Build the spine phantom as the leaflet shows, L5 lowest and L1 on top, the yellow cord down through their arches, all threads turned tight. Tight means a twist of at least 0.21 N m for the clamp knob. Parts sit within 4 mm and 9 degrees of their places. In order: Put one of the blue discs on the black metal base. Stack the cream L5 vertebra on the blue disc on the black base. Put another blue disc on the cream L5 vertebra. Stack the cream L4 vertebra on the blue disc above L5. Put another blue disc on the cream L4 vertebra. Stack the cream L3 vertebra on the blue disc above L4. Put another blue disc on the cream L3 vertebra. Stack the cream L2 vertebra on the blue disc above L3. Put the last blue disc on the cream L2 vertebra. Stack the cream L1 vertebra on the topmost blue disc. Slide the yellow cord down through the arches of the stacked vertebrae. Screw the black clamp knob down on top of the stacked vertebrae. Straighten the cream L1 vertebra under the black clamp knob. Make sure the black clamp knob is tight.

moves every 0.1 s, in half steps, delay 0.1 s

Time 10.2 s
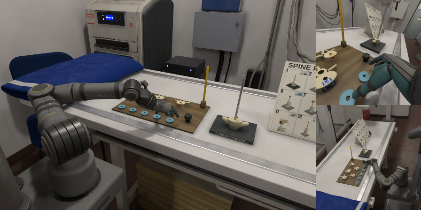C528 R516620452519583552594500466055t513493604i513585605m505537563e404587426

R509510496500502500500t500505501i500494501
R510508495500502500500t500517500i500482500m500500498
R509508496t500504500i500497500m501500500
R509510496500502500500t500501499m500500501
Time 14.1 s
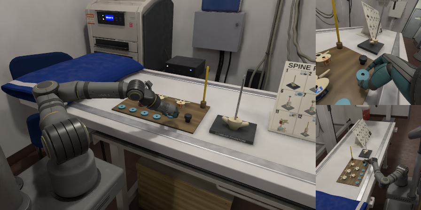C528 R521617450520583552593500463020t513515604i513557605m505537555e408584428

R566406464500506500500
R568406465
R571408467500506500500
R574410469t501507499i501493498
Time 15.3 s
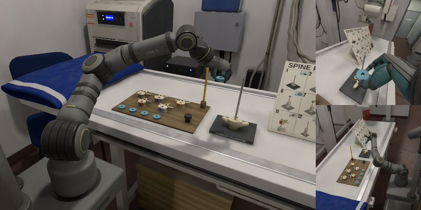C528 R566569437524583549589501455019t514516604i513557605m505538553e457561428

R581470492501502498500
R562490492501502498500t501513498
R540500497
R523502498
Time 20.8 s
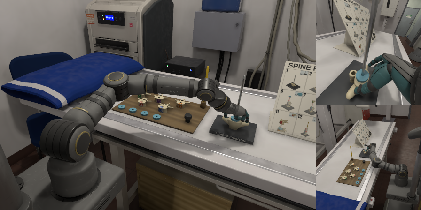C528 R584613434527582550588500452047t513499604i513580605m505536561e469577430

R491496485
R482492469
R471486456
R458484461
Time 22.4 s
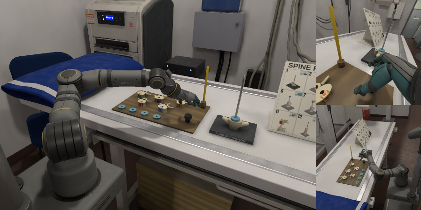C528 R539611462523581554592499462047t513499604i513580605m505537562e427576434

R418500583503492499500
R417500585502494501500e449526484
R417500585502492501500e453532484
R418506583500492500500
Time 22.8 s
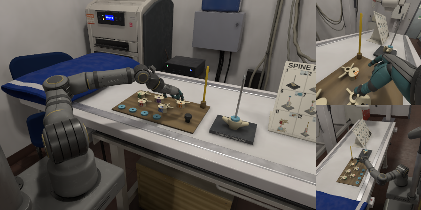C528 R523611478520580556594500466047t513499604i513580605m505537562e416581432

R423510579501492498500
R437518569503492499500
R457524553
R477526533
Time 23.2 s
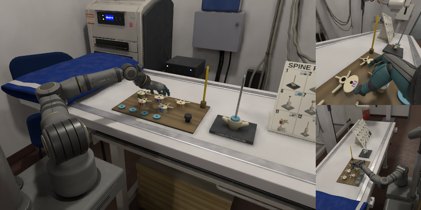C528 R509613493518580558596499471047t513499604i513580605m505537562e409587429

R490520515500498500500
R500510504
hold
R503500499
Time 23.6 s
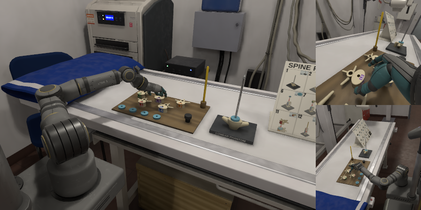C528 R507617496518580558596499472047t513499604i513580605m505537562e409589429

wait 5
R504498498
hold
hold
hold
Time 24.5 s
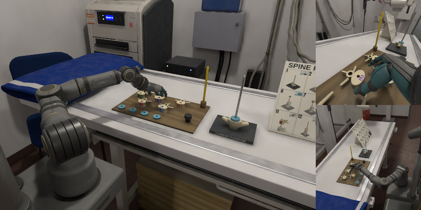C528 R507616496518580558596499472047t513499604i513580605m505537562e409589429

R502510504
R506522509499500502500e508516505
R508532514
R508536517
R508530514
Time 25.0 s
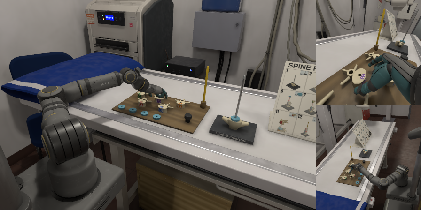C528 R508620497517580557596500472047t513499604i513580605m505537562e410591430

R505518508502502501500
R503506502
hold
hold
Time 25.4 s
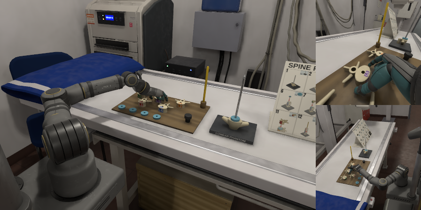C528 R508624499517580558596500471047t513499604i513580605m505537562e412593431

R503500499500498500500t500503500i500497500
R503502499t500509500i500491500
Rt500512500i500488500
Rt500512500i500488500
Rt500501500i500499500
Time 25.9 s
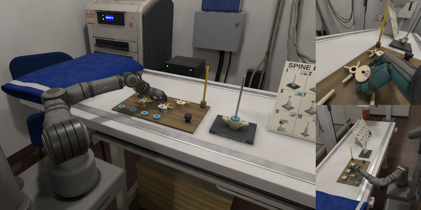C528 R508624499517580558596500472036t513506604i513572605m505537562e412593431

Rt500505500i500494500m500500499
Rt500511499i501488499m500500497
R500492500t501516498i502484498
R501482498i501486498m500500497
R509462494t501518498i501482497m500500497
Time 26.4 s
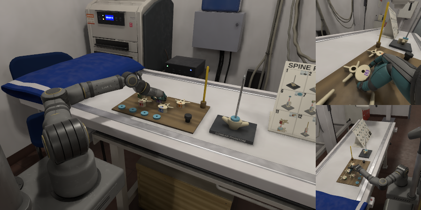C528 R508624499517580558596500472029t513510604i513567606m505537560e412593431

R521442482
R540430466500502500500m500500497e516464505
R558428449500504500500t501517497e523464508
R572430439
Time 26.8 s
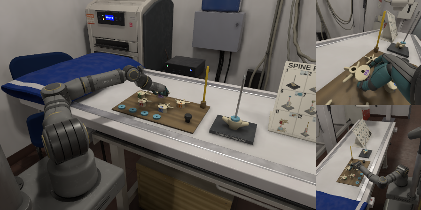C528 R512615496517580558596500471029t513511605i512567605m505537557e413587431

R578432433501504498500m500500498
R579434432501506498500
R579432432e548458507
R579432432502504501500m500501499
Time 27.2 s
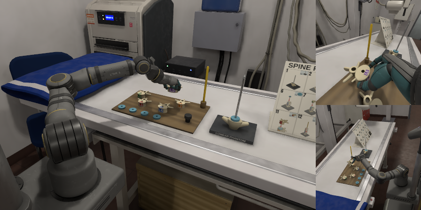C528 R526602484519580558595500469029t513511604i512567605m505537554e420578433

R578434433502504501500
R578434433501506498500
R578432433501506498500
R578432433e569462492
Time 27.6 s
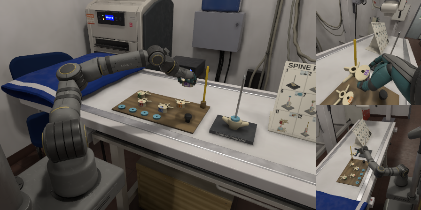C528 R541589472521579557594500466029t513511604i512567605m505538553e431569433

R576432432501504498500e571466489
R576434432501504498500e575468483
R578434433501506498500e579466477
R578434433e582468472
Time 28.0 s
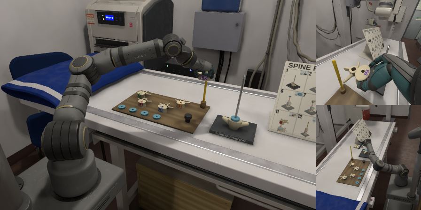C528 R555576459523579557593500463029t513511604i512567605m505538553e444562431

R579434432503504499500e584472466
R580442430503504499500
R580456430501506498500
R574474436
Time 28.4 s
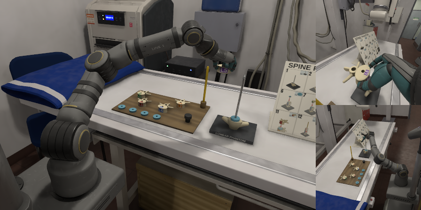C528 R571564446524578557592500461029t513511604i512567605m505538553e461557425

R559488448
R541496465503502499500
R525500480
R513500491
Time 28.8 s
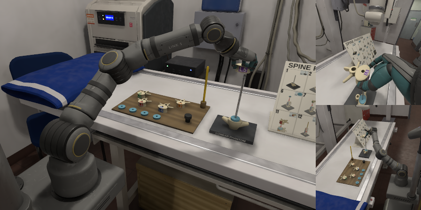C528 R582561436526578557591500459029t513511604i512567605m505538553e473555417

hold
hold
Rt500517498
hold
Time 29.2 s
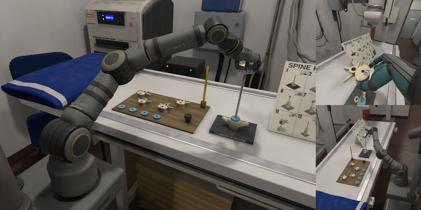C528 R584561435526578557591500458029t513511604i512567605m505538553e474555416

hold
hold
hold
R497500501
hold
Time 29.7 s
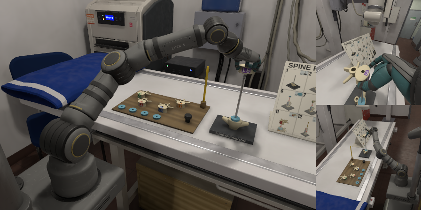C528 R584561435526578557591500458029t512510605i512567605m505538553e474555416

hold
hold
R501502498503502499500
R499504497506504499500
R499508497506504499500
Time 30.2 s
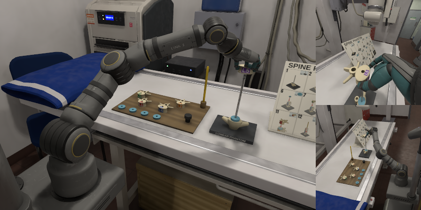C528 R584561435527577557591500458029t512510605i512567605m505538553e473555417

R500510500506502499500e494508510
R500514500
R500520500
R501534498
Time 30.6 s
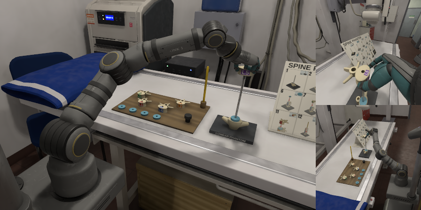C528 R584563435528575560590501456029t512510605i512567605m505538553e472556419

R500552500
R500576500
R500596500e484524525
R500608500e488530526
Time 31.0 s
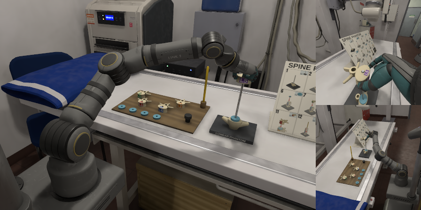C528 R584573435528575560590501457029t512510605i512567605m505538553e470558421

R500610500e490530522
R500608500e495528518
R500604500
R500590500
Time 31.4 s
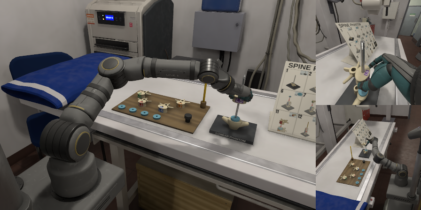C528 R584593435528575560590501457029t512510605i512567605m505538553e468563425

R500570500
R501544498
R500524500
R500510500
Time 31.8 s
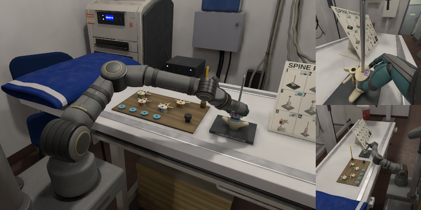C528 R584608435528575560590501457029t512510605i512567605m505538553e469567427

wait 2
Rt502513498i502487498
Rt501505500i501496500
Rt500499500i500501500
Rt500499500
Rt500498500i500502500
Rt500498500i500502500
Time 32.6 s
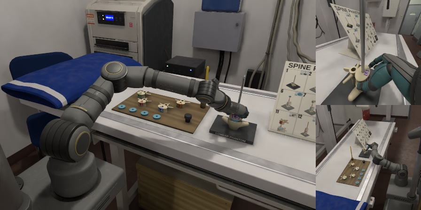C528 R584609435528575560590501457032t512508605i512569605m505538553e469567427

Rt500495500i500506500m500500501
Rt500491500i500510500m500499505
Rt500493500m500500505
Rt501496500m500500505
R499498497m500500505
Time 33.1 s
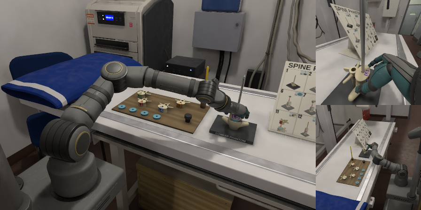C528 R584609435528575560590501457044t512500605i512578606m505537557e469567427

R495496490m500499504
R489494476e492496502
R475490461
R461486449
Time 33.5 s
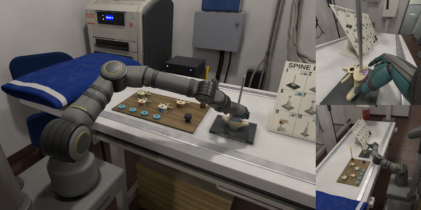C528 R583608433528575560590501456046t513499605i512579606m505536562e468566427

R441490467497498501500
R423498494e433478512
R407506524496494502500e413486518
R397510539494494501500e400490515
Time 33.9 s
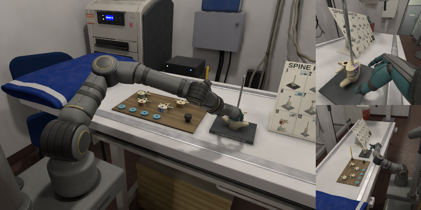C528 R572607427528576559590500457046t513499605i512579606m505536562e460562428

R391512549493492503500e392494509
R390512551493492503500e387498502
R390512551493492503500e388502493
R390514551495494504500e387504485
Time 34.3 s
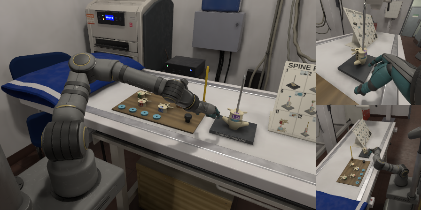C528 R552609434524578558592500461046t513499605i512579606m505536562e440561430

R390514551495494504500e387508476
R390512551494492501500e390514468
R390512551494492501500e393520460
R391514549493492503500e399526454
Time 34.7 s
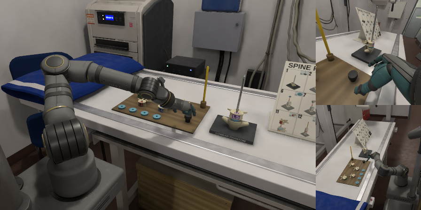C528 R531612444521580556594500465046t513499605i512579606m505536562e418562426

R395520549493492503500e409534454
R404524546493492503500e424536456
R429528538496494502500e445532467
R454532528498496503500
